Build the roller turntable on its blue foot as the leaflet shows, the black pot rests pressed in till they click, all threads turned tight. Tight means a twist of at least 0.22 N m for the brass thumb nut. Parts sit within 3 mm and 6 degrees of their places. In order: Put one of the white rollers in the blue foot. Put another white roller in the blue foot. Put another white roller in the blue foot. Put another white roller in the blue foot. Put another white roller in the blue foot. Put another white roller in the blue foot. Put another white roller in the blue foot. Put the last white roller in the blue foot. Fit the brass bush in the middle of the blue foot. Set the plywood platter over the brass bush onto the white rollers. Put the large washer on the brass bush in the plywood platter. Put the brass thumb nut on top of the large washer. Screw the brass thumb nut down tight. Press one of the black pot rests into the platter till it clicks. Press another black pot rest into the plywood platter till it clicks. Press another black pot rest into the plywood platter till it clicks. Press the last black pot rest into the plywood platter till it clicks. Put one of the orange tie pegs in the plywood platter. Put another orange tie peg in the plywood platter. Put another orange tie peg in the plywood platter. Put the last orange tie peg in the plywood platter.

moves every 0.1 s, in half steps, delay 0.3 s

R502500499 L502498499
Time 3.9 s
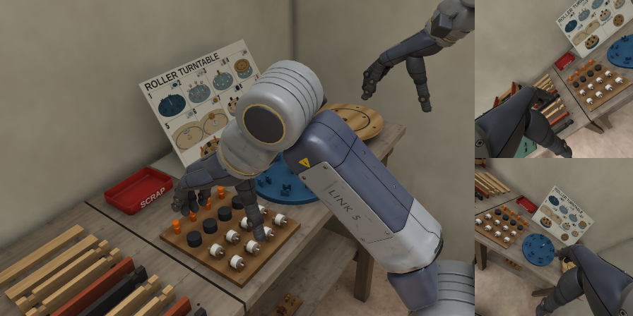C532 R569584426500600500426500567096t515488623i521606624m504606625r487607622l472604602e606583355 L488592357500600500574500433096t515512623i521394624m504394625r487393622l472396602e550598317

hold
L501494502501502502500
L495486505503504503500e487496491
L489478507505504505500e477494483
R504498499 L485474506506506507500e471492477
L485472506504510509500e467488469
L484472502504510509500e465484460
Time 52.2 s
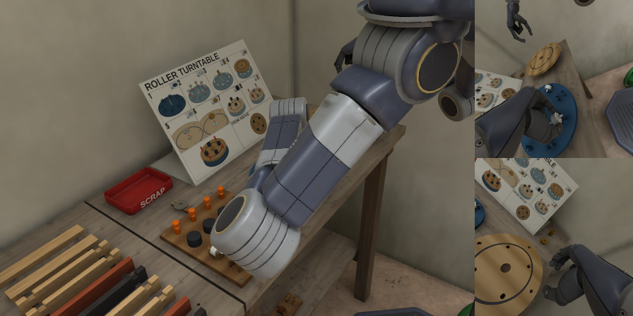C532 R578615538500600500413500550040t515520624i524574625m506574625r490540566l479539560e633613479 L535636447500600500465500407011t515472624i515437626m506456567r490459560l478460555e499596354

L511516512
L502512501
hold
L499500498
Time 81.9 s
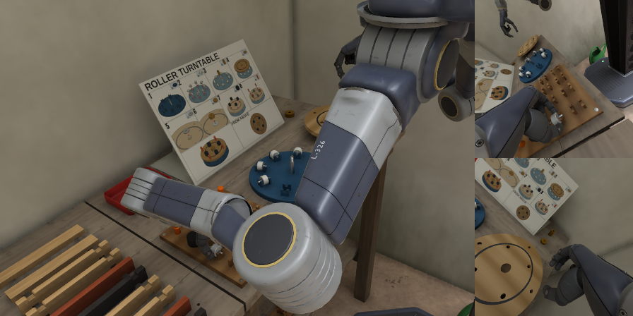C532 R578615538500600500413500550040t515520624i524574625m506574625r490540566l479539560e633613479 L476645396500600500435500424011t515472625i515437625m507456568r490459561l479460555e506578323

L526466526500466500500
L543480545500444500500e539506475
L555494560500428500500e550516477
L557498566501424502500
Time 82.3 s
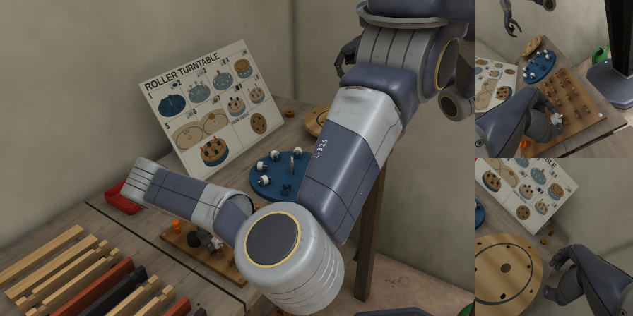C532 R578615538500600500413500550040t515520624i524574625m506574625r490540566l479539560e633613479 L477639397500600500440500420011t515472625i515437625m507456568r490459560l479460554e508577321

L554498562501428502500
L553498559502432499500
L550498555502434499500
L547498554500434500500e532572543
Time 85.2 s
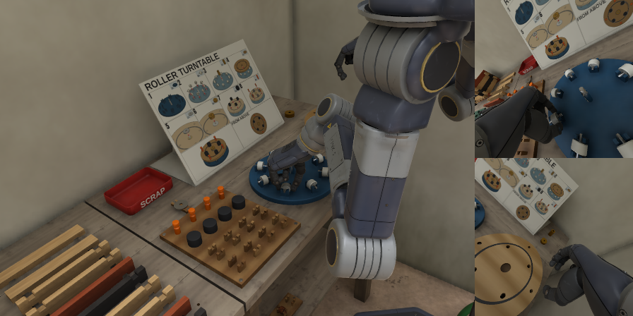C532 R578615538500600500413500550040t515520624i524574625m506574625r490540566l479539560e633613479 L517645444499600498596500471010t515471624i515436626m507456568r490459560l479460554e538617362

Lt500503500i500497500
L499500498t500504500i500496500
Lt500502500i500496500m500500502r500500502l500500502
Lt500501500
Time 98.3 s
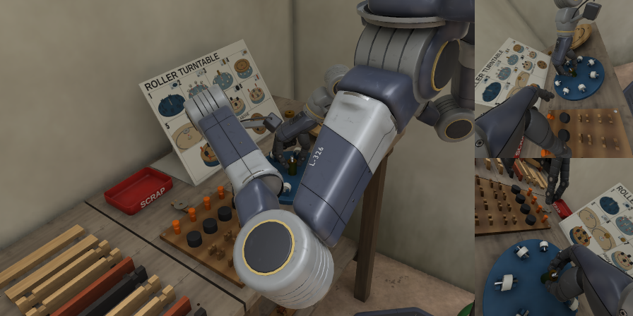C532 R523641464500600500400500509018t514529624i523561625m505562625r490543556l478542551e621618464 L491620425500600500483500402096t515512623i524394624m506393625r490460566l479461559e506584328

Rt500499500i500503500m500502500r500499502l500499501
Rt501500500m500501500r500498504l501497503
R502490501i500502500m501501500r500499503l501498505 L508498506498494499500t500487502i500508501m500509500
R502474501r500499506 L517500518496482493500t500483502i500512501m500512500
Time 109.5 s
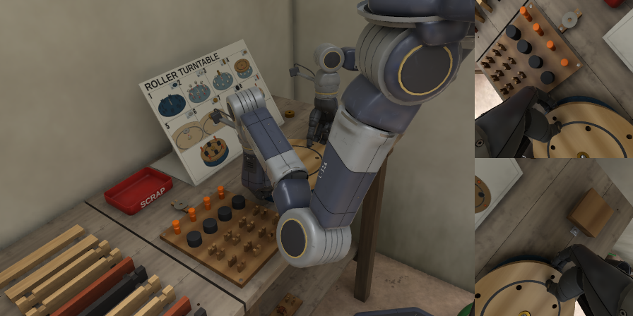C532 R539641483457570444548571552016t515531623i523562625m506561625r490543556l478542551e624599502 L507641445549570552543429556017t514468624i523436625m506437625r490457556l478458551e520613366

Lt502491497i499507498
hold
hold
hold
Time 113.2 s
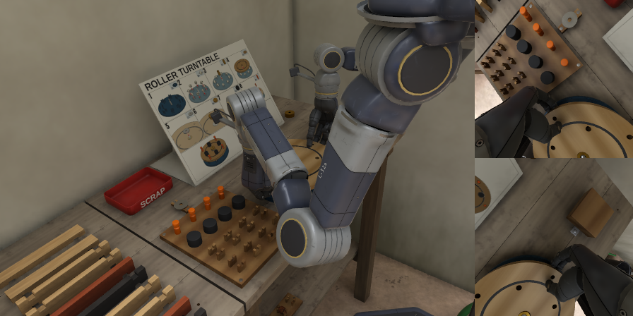C532 R539641483457570444548571552016t515531623i523562625m506561625r490543556l478542551e624599502 L507641445548571552543429556017t514468623i523437625m506437625r490457556l478458551e520613366

hold
hold
hold
hold
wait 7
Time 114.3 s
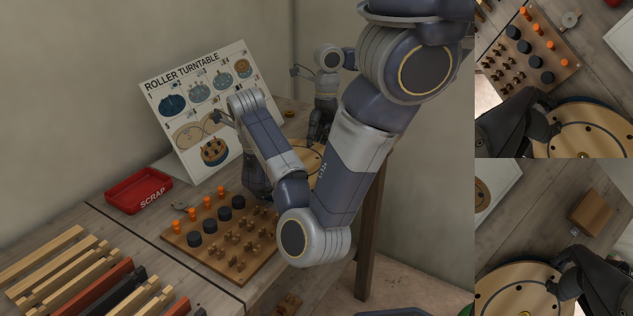C532 R539641483457570444548571552016t515531624i523562625m506561625r490543556l478542551e624599502 L507641445548571552543429556017t514468623i523437625m506437625r490457556l478458551e520613366

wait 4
R501500498500500500500t502508498i500495499m500494497 Lt501494499i500505499m500504499
Rt501503499i500498499m500498499 Lt500498500i500502500m500501500
Rt500499500i500501500m500501500 Lt500501500i500499500m500499500
Rt500498500i499502500m500502500 Lt500502500i500498500m500498500
Rt500497500i500503500m500503500 Lt500503500i500497500m500497500
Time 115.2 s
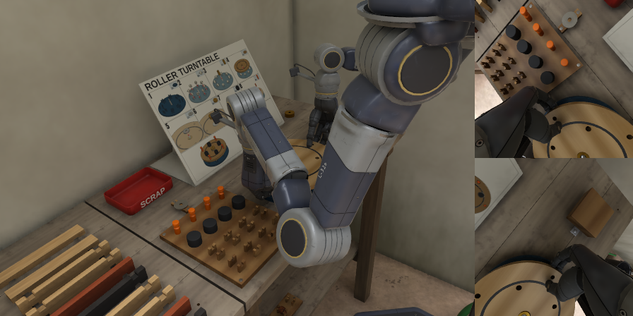C532 R539641483456570443548571551016t515530624i524562625m506561625r490543556l478542551e624600502 L507641445548571552543429556017t514469623i524437625m506437625r490457556l478458551e520613366

Rt500496500i500504500m500504500 Lt500504500i500496500m500496500
R500500500t500493501i500507500m500508500r500498504l500498503 Lt501506500i500495500m500495500r500502503l500502504
Rt500493501l500499503 Lt501506501m500496500r500501503l500501503
Rt500497500i500503500r500498506l501498506 Lt501504501r500502506l501502506
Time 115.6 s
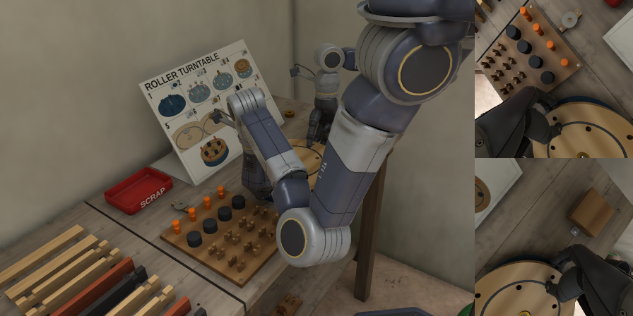C532 R539641483457570443548571552021t515528624i523564625m506564625r490543556l478542551e624599502 L507641445548571551543430556022t514471624i524434625m506435625r490457556l478458551e520613366

Rl501499503 Li500499500r500500504l501501504
R504498499r500500504l500500503 L501500496r500500504l500500503
R510498506r500500502l500500502 L495500489r500500502l500500502
R514498515r500500502 L490496484r500500502
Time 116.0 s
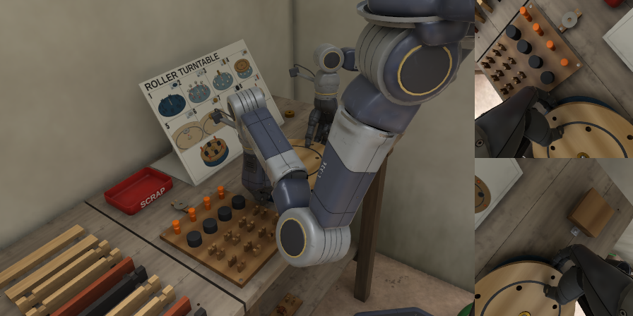C532 R539641483457570444548571552035t515521624i524571625m506571625r490541561l478540556e624599502 L507641445548571551543430557034t515478624i524429625m506429625r490459561l479461556e520613366

R514490515r500500502l500500501 L487488483
R514480513l500500501e507488513 L488480485r500501501l501500501
R508474508 L493476489r500501501
R503474505t500495501i500505500m500505500 L499474496500502500500t500504500i500496500m501495500r500501501
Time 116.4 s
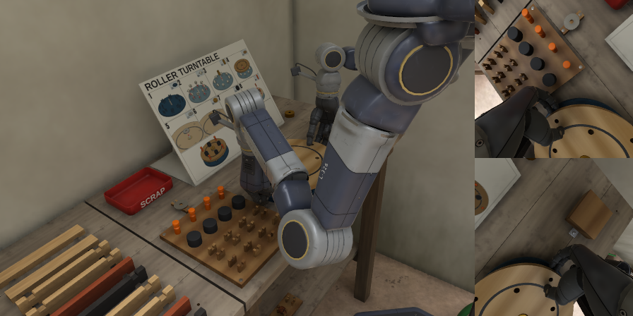C532 R540641485457570444548571552034t515522624i524571625m506571625r490541564l478540558e626599502 L506641443548571551543430557034t515478625i524429625m506429625r490459564l478461559e521613365

R500478508504492501500l501499501 L496478499502508501500i500495500m501494500
R497484519509482502500 L489484499505516505500t500504500e478488493
R492490541516468504500 L479490499509530510500e474484488
R489494559521454509500 L469496500512544515500e475482484
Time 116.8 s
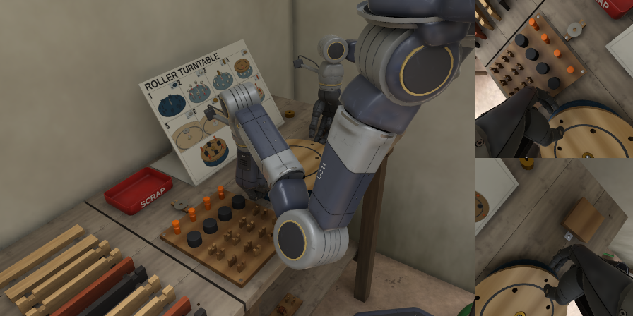C532 R542635487457571444547571552040t515519624i524574625m506574625r490541566l478540559e626597505 L504635441549571551544430556039t515480625i524427625m506426625r490460566l479461559e518612365

R486498566525448510500 L465498501513552517500
R487498568525446510500 L463498501515556519500
R489496567525446510500 L463498501515556519500
R489496567527446509500e506464523 L463498501515556519500
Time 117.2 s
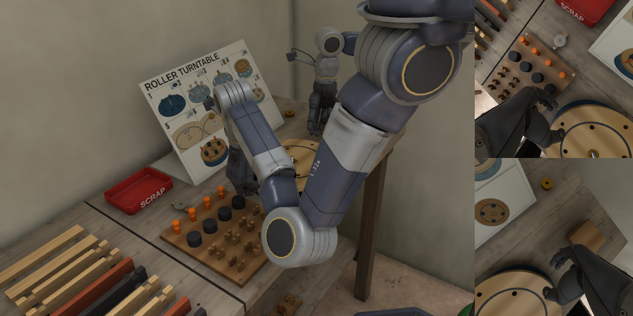C532 R540634496468575443531566569044t515517625i524576625m506576625r490541566l479539560e626591510 L499634441554572544560430540044t515483625i524424625m507423625r490460566l479461560e514609363

R488496565527446509500e506464521 L463498501515556519500
R488496565527446509500e508472516 L465498501515556519500
R490498565527446509500e509478512 L465498501515556519500
R490498565525446510500e508482508 L465498501515556519500
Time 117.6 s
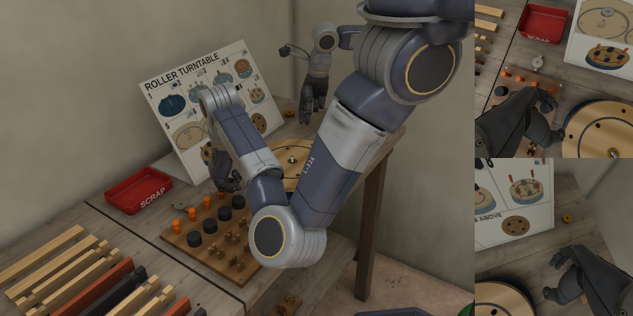C532 R538634511485585449494551586044t515517625i524576625m506576625r490541566l479539560e626584515 L491634441559576527578438502044t515483625i524424625m507423625r490460566l479461560e509605359

R490496565525446510500e508484506 L465496501515556519500
R490498565527446509500e508484506 L467498500515556519500
R492498562527446509500 L467498500515556519500
R492498562527446509500 L467498500515556519500
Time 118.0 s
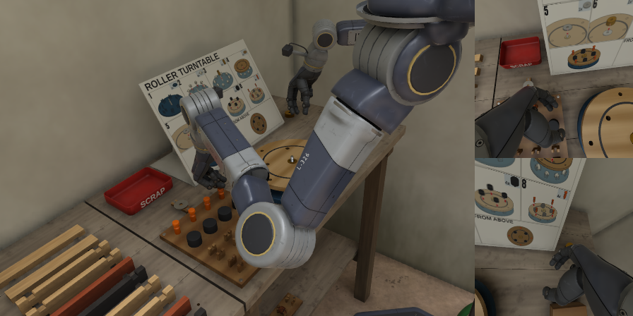C532 R536634527498593463454532583044t515517625i524576625m506576625r490541566l479539560e628578518 L482634441557582511578451461044t515483625i524424625m507423625r490460566l479461560e504601356

R492500562525444510500 L467496500515556519500
R493504560525446508500 L467496498515556519500e476478502
R494518549522456507500 L468498498516556521500e476478504
R495534536516468506500 L468498498516556521500
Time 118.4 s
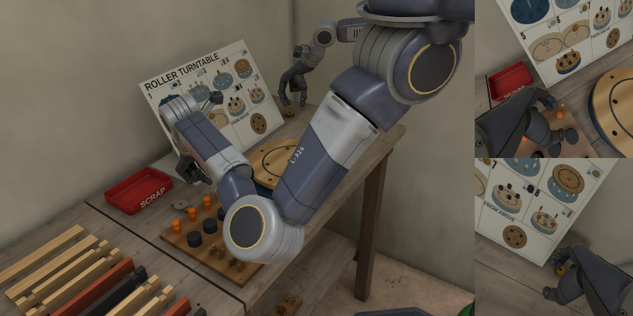C532 R533634542503598482422513561044t515517625i524576625m506576625r490541566l479539560e630575519 L474634441547588498559467426044t515483625i524424625m507423625r490460566l479461560e500597355

R499538519509482504500 L467498498515556519500
R502532506 L467498498515558519500
R502516499 L468498498515558519500
L470500496513556519500
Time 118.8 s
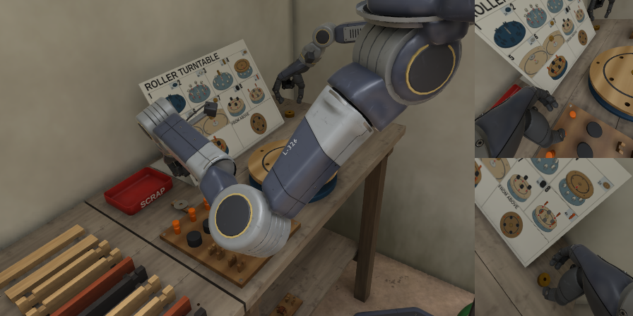C532 R531638554501600498406501533044t515517625i524576625m506576625r490541566l479539560e628577519 L466633441531595492525483405044t515483625i524424625m507423625r490460566l479461560e496593355

L474504494513556519500
L476508496515554519500
L477522498512544515500
L479534497509532510500e486488526
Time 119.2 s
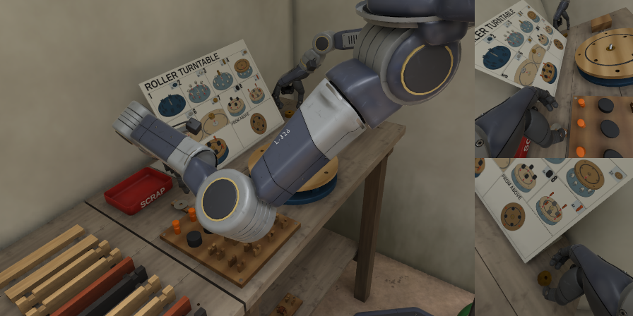C532 R531643555500600500405500531044t515517625i524576625m506576625r490541566l479539560e627579518 L457634441511599493479496402044t515483625i524424625m507423625r490460566l479461560e490588361

L485536498506518507500
L493530498
L501518498
hold
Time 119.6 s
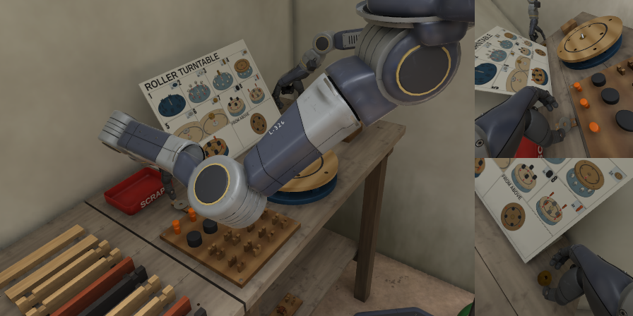C532 R531643555500600500405500531044t515517625i524576625m506576625r490541566l479539560e627579518 L452639441502600499452500412044t515483625i524424625m507423625r490460566l479461560e489586365

hold
hold
L502514499
L502528499
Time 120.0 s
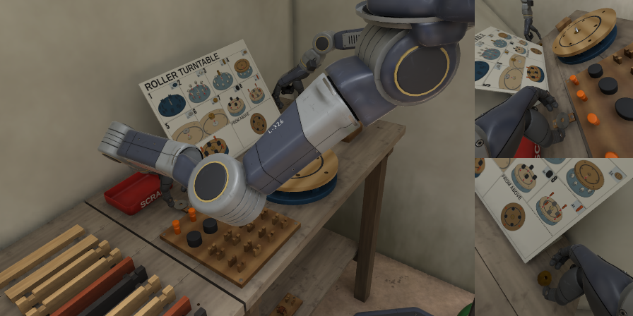C532 R531642555500600500405500531044t515517625i524576625m506576625r490541566l479539560e627579518 L451643441500600500450500413044t515483625i524424625m507423625r490460566l479461560e489587366

L503530497
L503522497t500494500i500504500m500504500
L502512499t500493500i500511500m500511500
L502502499t500494500i500507500
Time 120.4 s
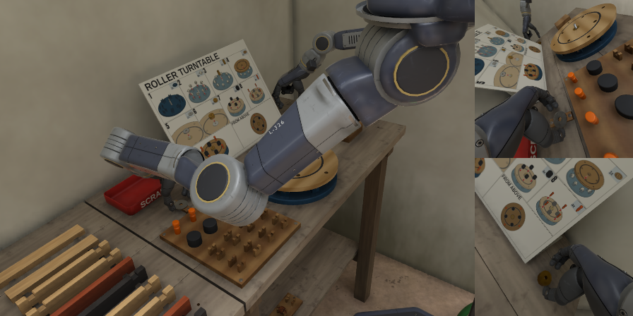C532 R531642555500600500405500531044t515517625i524576625m506576625r490541566l479539560e627579518 L451648441500600500450500413044t515483625i524424625m507423625r490460566l479461560e490589367

Lt500495500i500505500m500505500
Lt500498500i500501500
Lt501494498i500503499m499502499r500500499l500500499
Lr500500497l500500497
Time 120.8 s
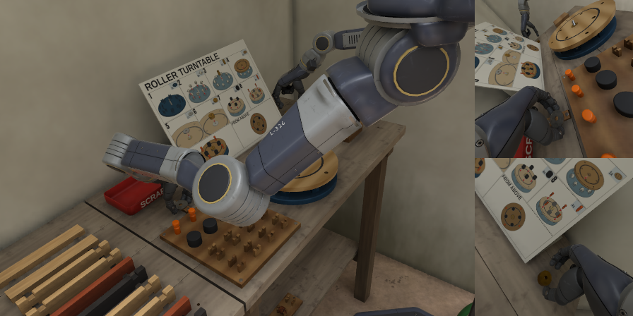C532 R531642555500600500405500531044t515517625i524576625m506576625r490541566l479539560e627579518 L451649441500600500450500413031t515478625i524432626m507433625r490460566l479461560e490589368

Lt501492498i499504499m500503499
L501500498500500500500t500495500i499503500r500500497l500500497
Lr500499498l500499498
hold
Lt500494499r500499498
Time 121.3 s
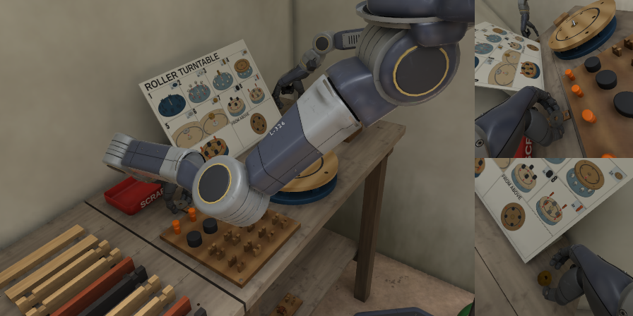C532 R531643555500600500405500531044t515517625i524576625m506576625r490541566l479539560e627579518 L451649441500600500450500413029t515477624i524433625m506433625r490460563l479461557e490589368

L501498498t500493499i500503499l500500499
L500496500
L500492500t500494499
L502486499t500495499
L503480497
L501472498t501495499
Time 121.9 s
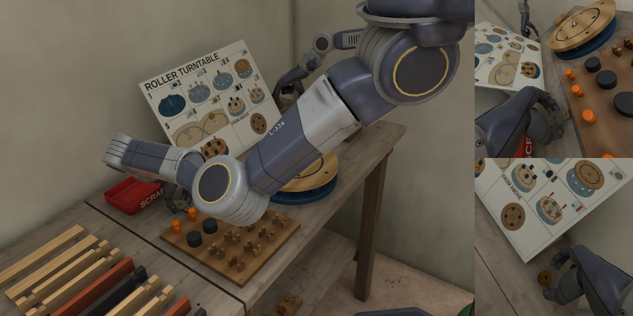C532 R531643555500600500405500531044t515517625i524576625m506576625r490541566l479539560e627579518 L451649441500600500450500413029t515477625i524433625m507433625r490459560l478460554e490589368

L501458498i499502500
L504446501e487480491
L516438504
L533438508499498498500
